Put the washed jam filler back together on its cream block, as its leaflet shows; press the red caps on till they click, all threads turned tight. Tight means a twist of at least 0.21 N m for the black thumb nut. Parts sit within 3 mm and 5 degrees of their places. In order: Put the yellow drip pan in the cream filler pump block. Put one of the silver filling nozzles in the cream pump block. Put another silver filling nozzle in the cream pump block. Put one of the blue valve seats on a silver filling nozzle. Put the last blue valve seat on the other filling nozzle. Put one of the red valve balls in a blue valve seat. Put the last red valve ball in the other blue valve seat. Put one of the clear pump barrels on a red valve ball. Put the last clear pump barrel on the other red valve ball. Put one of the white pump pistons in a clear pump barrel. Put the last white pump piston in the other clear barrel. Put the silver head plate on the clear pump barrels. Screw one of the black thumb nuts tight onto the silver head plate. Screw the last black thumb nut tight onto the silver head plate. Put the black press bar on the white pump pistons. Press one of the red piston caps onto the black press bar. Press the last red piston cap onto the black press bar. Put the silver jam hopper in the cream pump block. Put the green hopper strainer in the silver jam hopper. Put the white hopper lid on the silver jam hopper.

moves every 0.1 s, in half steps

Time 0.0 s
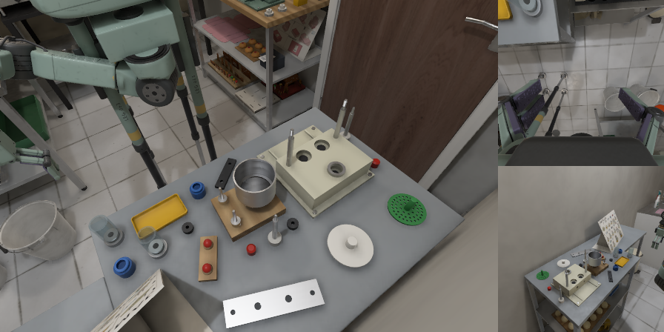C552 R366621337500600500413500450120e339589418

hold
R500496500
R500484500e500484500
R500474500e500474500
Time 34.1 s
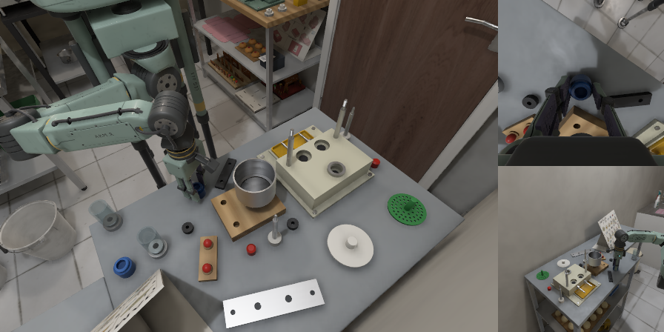C552 R457646349500600500545500589038e368601357

R514480512500494500500
R530462525500490500500
R559454544500486500500e560458470
R583456558501484502500e589450459
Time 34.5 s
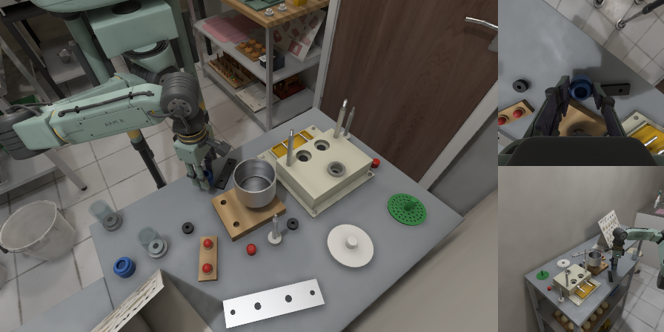C552 R466638355500600500537500593038e375596354

R601458566501482502500e606448456
R603462562502482499500e612454464
R604464556502484499500e617460471
R610468551502484499500e624464478
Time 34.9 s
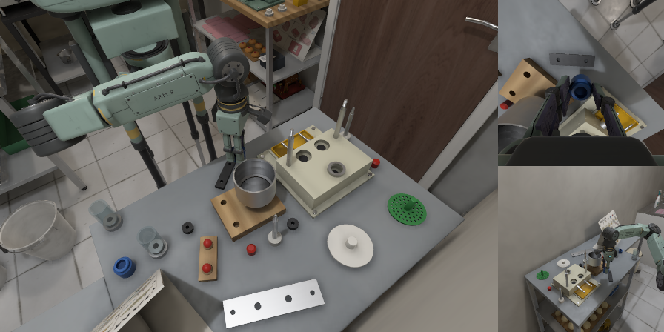C552 R488630368499600500525500597038e399585346

R615474543500482497500e626472486
R619478536500482497500e627476495
R623484525499482498500e627482502
R625490516499482498500e623492510
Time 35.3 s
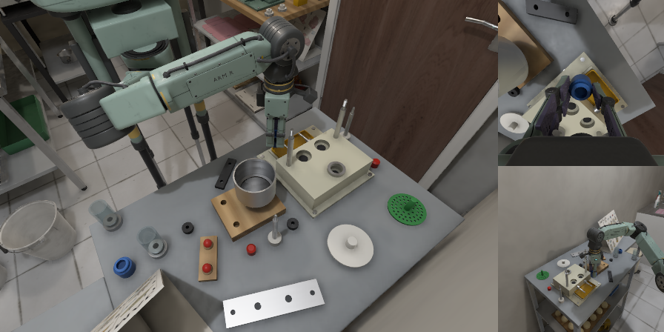C552 R513626375499600500513500599038e427580344

R626496508500480497500e616502515
R624502502500478497500e613510520
R610514495498478497500e596516520
R585522491498482497500e570518516
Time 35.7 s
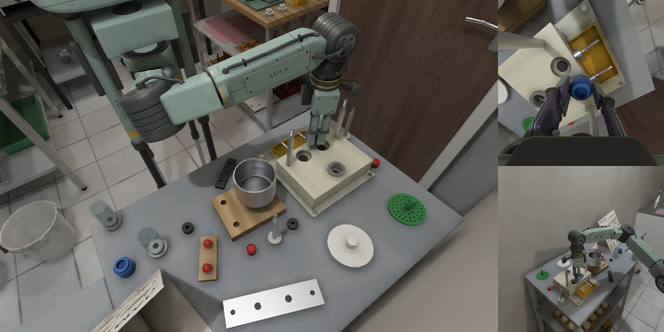C552 R535626376499600500499500600038e451581348

R549518492499488498500
R515508494
hold
hold
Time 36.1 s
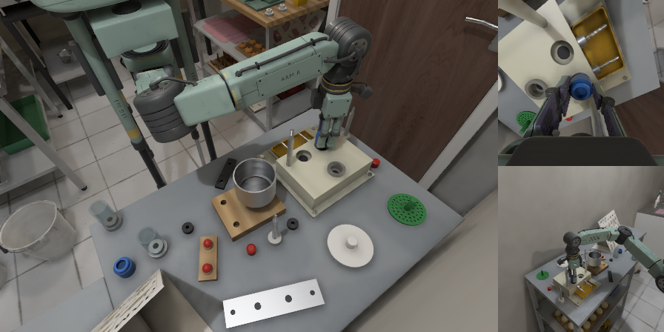C552 R541628375500600500494500600038e456583350

hold
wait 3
R502504499500500497500
R502506499
R502510499
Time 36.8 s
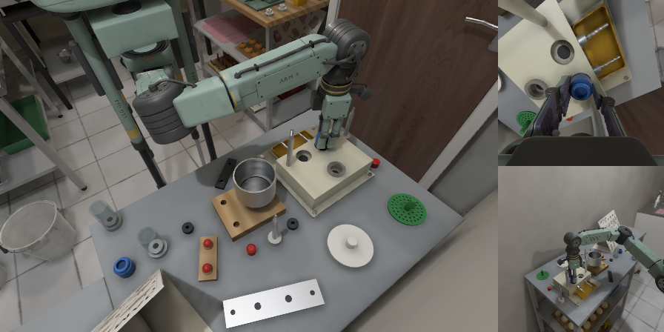C552 R541629375501600500494500600038e456583349

R500510500
R500512500
R500510500
R500510500
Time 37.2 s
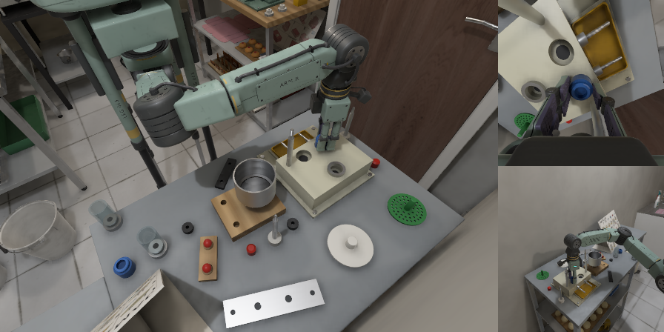C552 R542631375501600500494500600038e456585349

R500510500
R499512498
R500510500
hold
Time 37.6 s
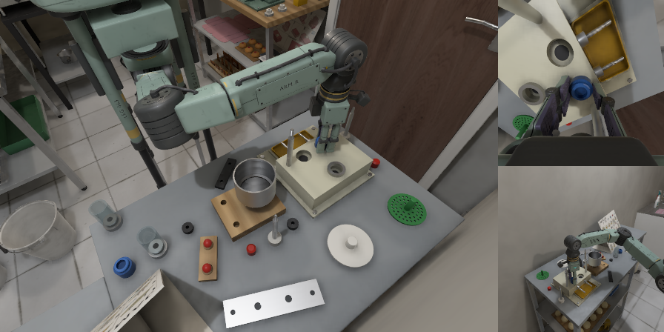C552 R542633375501600500494500600038e456586348

hold
R500502500500500500512
hold
R500500500
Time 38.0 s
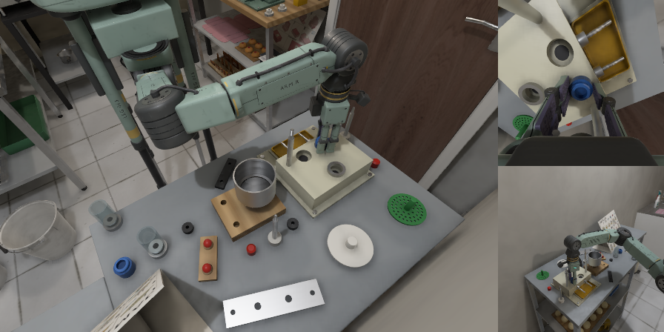C552 R542633375501600500494500600040e456586348

hold
hold
hold
R500478500e499484506
